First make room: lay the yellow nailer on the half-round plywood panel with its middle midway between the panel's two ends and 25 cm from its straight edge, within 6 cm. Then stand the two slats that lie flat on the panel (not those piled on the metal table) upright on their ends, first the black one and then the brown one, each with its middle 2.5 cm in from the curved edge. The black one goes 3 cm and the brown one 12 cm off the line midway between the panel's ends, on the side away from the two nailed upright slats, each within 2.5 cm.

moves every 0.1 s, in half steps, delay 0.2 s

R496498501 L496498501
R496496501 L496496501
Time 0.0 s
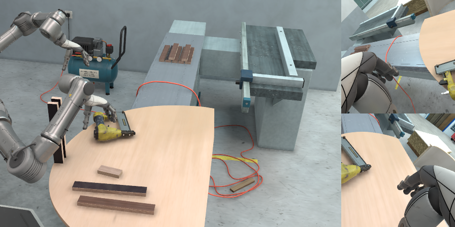C529 R438715619500600500580500561104t509490633i525612635m507613635r489613631e389712538 L394702728500600500420500439104t509510633i525388635m506387635r489387631e320667780

R498488500e500490500 L496490501e502492500
R498478500e500480500 L496480501e502482500
R496470499e500470500 L496470501e504474499
R496462499e500464500 L496462501e504466499
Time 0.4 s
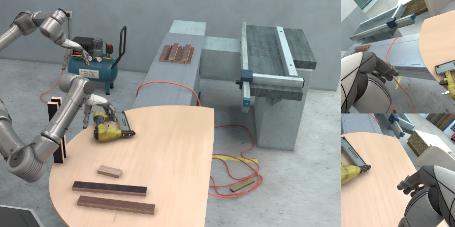C529 R438714619500600500580500561104t509490633i525612635m507613635r489613631e389711538 L394701728500600500420500439104t509510633i525388635m506387635r489387631e320667780

R496454501e500456500 L496456501e504458497
R496448501e502450502 L496448501e502454498
R496444501e502448502 L496444501e501454496
R496452501e502454502 L498452498e504460497
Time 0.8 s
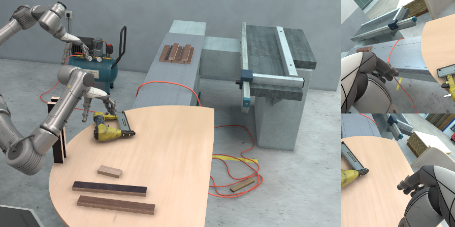C529 R437705619500600500579500561104t509490633i525612635m507613635r489613631e389704538 L394692729500600500420500439104t509510633i525388635m506387635r489387631e320659780

R496456501e502458502 L498456498e504460497
R498458500e500460500 L498460500e502462500
R498460500e500460500 L496462501e502464500
R496458501e500460500 L496460501e502464500
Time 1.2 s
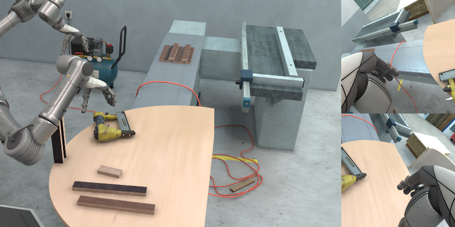C529 R437695619500600500580500561104t509490633i525612635m507613635r489613631e390694538 L394682728500600500420500439104t509510633i525388635m506387635r489387631e320649780

R496458501e500460500 L496458501e502462500
R496460501e500460500 L496460501e502462500
R496462501e500462500 L496462501e502464500
R496460499e500462500 L496462501e504464499
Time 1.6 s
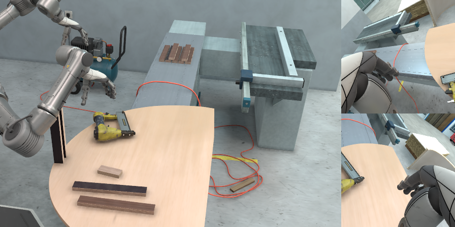C529 R438686619500600500580500561104t509490633i525612635m507613635r489613631e390685538 L394673728500600500420500439104t509510633i525388635m506387635r489387631e319640780

R496456499e500458500 L496456501e504462499
R496458501e500458500 L496458501e504462499
R496456501e500456500 L496458501e502460500
R496454501e500456502 L496456501e502458498
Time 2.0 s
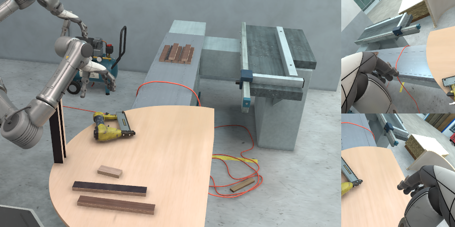C529 R438678619500600500580500561104t509490633i525612635m507613635r489613631e390676538 L394665729500600500420500439104t509510633i525388635m506387635r489387631e319632780

R496458501e500458502 L496458499e504462497
R496460501e500462500 L496460499e504464499
R496458501e500460500 L496460501e504462499
R496456501e500456500 L496456501e502460500
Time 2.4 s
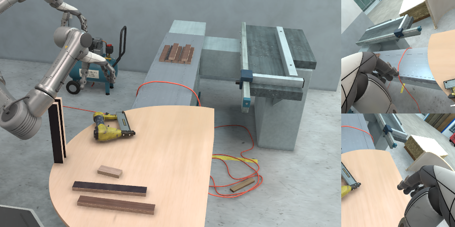C529 R437670619500600500580500561104t509490633i525612635m507613635r489613631e390667538 L394657728500600500420500439104t509510633i525388635m506387635r489387631e319623780

R496456501e500458500 L496456501e502462500
R496458499e500460500 L496458501e504462499
R496456499e500458500 L496458501e504460499
R496456501e500456500 L496456501e504458499
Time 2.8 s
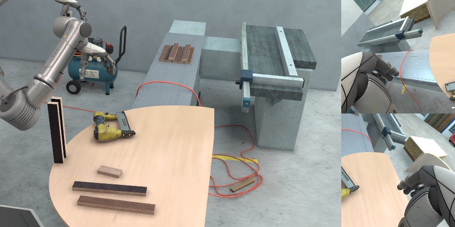C529 R438660619500600500580500561104t509490633i525612635m507613635r489613631e390659538 L394647728500600500420500439104t509510633i525388635m506387635r489387631e319614780

R496460501e500458500 L496462501e504460499
R496470501e498466498 L496470501e504468501
R496480501 L496480501e504480499
R496490501 L496490499
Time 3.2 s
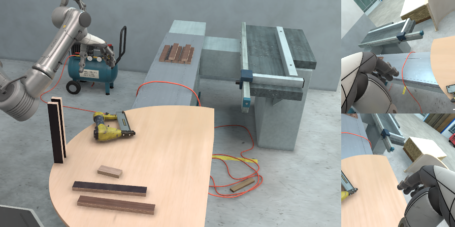C529 R437652619500600500580500561104t509490633i525612635m507613635r489613631e389650538 L394639729500600500420500439104t509510633i525388635m506387635r489387631e319605780

hold
hold
hold
hold
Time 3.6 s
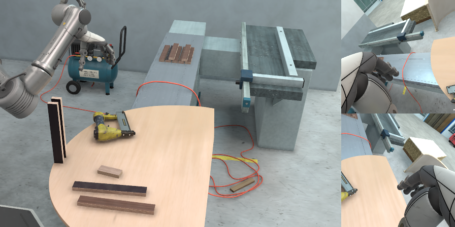C529 R438651619500600500580500561104t509490633i525612635m507613635r489613631e389647538 L394637728500600500420500439104t509510633i525388635m506387635r489387631e320602780

hold
R498498500
R501506504502502502500
R504514509503506504500e507508505 Le504502499
R507522513504508507500e512512510
R508530519506508509500e515518513
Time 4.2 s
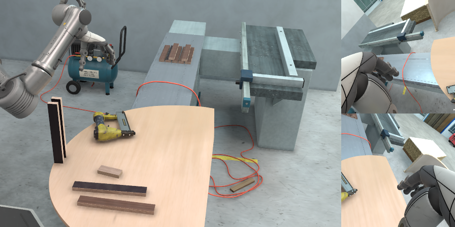C529 R438651619499600501580500560104t509490633i525612635m507613635r489613631e389647538 L394637728500600500420500439104t509510633i525388635m506387635r489387631e320602780

R511538524508510511500e515524513
R513546532508512511500e520530518
R512552540509514513500e526532525
R512560549509514514500e526534525
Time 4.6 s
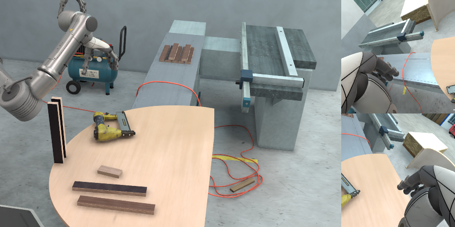C529 R440658623492600505584504555104t509490633i525612635m507613635r489613631e392651540 L394637728500600500420500439104t509510633i525388635m506387635r489387631e320602780

R510566557509514516500e529534531
R505570566508514517500e534538538
R501574575508516517500e538540547
R497576586508514517500e542536555
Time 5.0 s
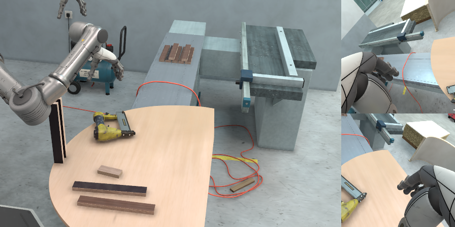C529 R443671634482598512588511546104t509490633i525612635m507613635r489613631e398658546 L394637728500600500420500439104t509510633i525388635m506387635r489387631e320602780

R489578594505512515500e543536561
R480578602503512514500e547530568
R473578608503510514500e545528572
R465578609500508512500e545524579
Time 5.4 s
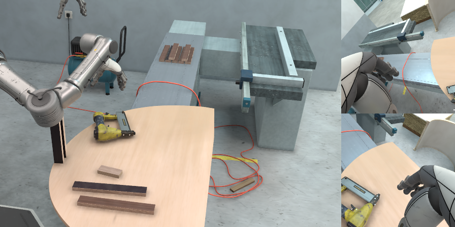C529 R443688652471594518590521538104t509490633i525612635m507613635r489613631e406666557 L394637728500600500420500439104t509510633i525388635m506387635r489387631e320602780

R457576611498508509500e546514585
R450572606495506505500e545506591
R445570601495504503500e543496591
R441568594494504501500e539488592
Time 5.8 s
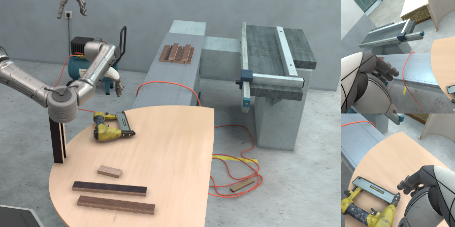C529 R438704672463591519590529532104t509490633i525612635m507613635r489613631e416670573 L394637728500600500421500439104t509510633i525388635m506387635r489387631e320602780

R443564581493504497500e535482593
R445560568493502493500e531474592
R450558557492500489500e525470595
R458554545491500487500e521464592
